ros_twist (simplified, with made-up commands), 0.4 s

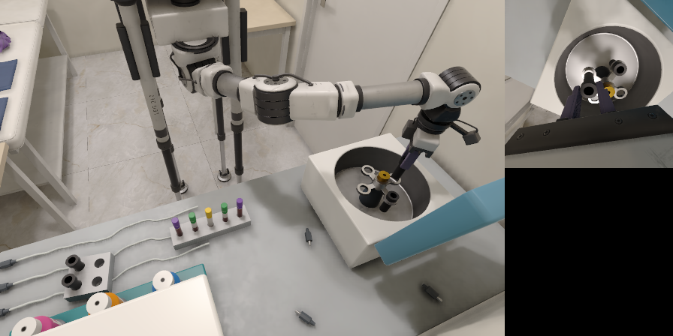R 704 438 223, 0 0 -100, 72 -70 0, 28. Base. Camera 1017 -130 775, -59 24 -77, 35 94 3

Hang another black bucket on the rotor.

twist: {linear: {x: 0.002, y: 0.000, z: -0.029}, angular: {x: 0.00, y: 0.00, z: 0.00}}
gripper: {position: 0.018}
cmd_vel: {linear: {x: 0.000, y: 0.000}, angular: {z: 0.000}}
